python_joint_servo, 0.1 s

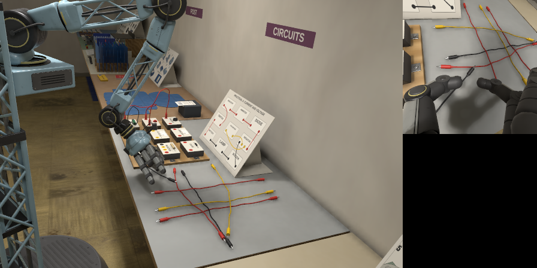R joints 42 71 0 140 10 -77 86, 387 -356 62, 41 -60 -69, -74 -66 14, 29, tips 0 -28 158, 30 125 157, 0 24 160, -30 120 161. Torso joints 707. Base. Camera -431 -1201 712, 72 58 -39, 65 -75 8
arm.servo_j([0.732, 1.234, 0.003, 2.446, 0.180, -1.336, 1.503])
arm.gripper.move(0.029)
arm.move_thumb(0.000, -0.028, 0.158)
arm.move_index(0.030, 0.125, 0.157)
arm.move_middle(0.000, 0.024, 0.160)
arm.move_ring(-0.030, 0.120, 0.161)
torso.move(0.707)
base.move(0.000, 0.000, 0.000)

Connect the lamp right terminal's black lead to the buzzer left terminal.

arm.servo_j([0.732, 1.290, 0.004, 2.414, 0.196, -1.391, 1.514])
arm.gripper.move(0.028)
arm.move_thumb(0.000, -0.027, 0.158)
arm.move_index(0.030, 0.124, 0.157)
arm.move_ring(-0.030, 0.124, 0.158)
